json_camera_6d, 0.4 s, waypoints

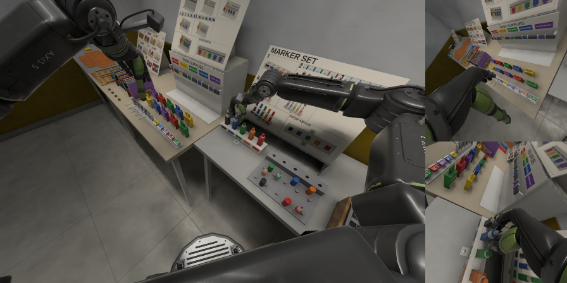R 110 -111 644, 2 66 75, -55 -62 56, 27, tips 15 26 124, 24 67 125, 6 68 126, -10 40 66, -21 39 59. L -211 -171 443, 0 66 75, 21 74 -64, 96, tips 15 12 123, 21 -106 124, 4 -106 125, -13 -107 122, -28 -104 102. Base. Camera 522, 0 -66 -75
{"right": {"position": [0.110, -0.111, 0.644], "rotation": [-0.836, 0.421, -0.353, -0.549, -0.622, 0.558], "gripper": 0.027, "thumb": [0.015, 0.026, 0.124], "index": [0.024, 0.067, 0.125], "middle": [0.006, 0.068, 0.126], "ring": [-0.010, 0.040, 0.066], "little": [-0.021, 0.039, 0.059]}, "left": {"position": [-0.211, -0.171, 0.443], "rotation": [0.977, -0.161, 0.142, 0.215, 0.736, -0.642], "gripper": 0.096, "thumb": [0.015, 0.012, 0.123], "index": [0.021, -0.106, 0.124], "middle": [0.004, -0.106, 0.125], "ring": [-0.013, -0.107, 0.122], "little": [-0.028, -0.104, 0.102]}, "base": [0.000, 0.000, 0.000]}

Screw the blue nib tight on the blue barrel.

{"right": {"position": [0.110, -0.114, 0.644], "rotation": [-0.358, 0.706, -0.611, -0.934, -0.263, 0.243], "gripper": 0.027, "thumb": [0.015, 0.026, 0.124], "index": [0.024, 0.068, 0.125], "middle": [0.006, 0.068, 0.126], "ring": [-0.010, 0.040, 0.064], "little": [-0.021, 0.039, 0.058]}, "left": {"position": [-0.212, -0.171, 0.443], "rotation": [0.977, -0.162, 0.142, 0.215, 0.736, -0.641], "gripper": 0.096, "thumb": [0.015, 0.012, 0.123], "index": [0.021, -0.106, 0.124], "middle": [0.004, -0.106, 0.125], "ring": [-0.013, -0.107, 0.122], "little": [-0.028, -0.104, 0.102]}, "base": [0.000, 0.000, 0.000]}
